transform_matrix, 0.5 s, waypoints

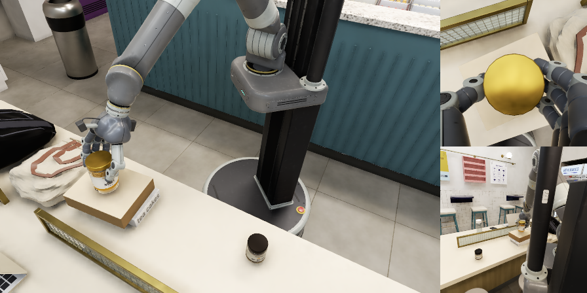R 657 267 929, 41 19 -89, 41 -91 0, 67, tips 0 -47 176, 30 35 177, 0 44 179, -30 35 177. Camera 513 939 1574, -22 -70 -68, -96 28 2
matrix: 0.812 0.411 0.414 0.657 0.366 -0.912 0.187 0.267 0.455 0.000 -0.891 0.929; gripper: 0.067; thumb: 0.000 -0.047 0.176; index: 0.030 0.035 0.177; middle: 0.000 0.044 0.179; ring: -0.030 0.035 0.177

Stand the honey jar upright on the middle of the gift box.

matrix: 0.811 0.412 0.416 0.655 0.366 -0.911 0.188 0.268 0.456 0.000 -0.890 0.920; gripper: 0.053; thumb: 0.000 -0.023 0.171; index: 0.030 0.025 0.175; middle: 0.000 0.025 0.175; ring: -0.030 0.025 0.176
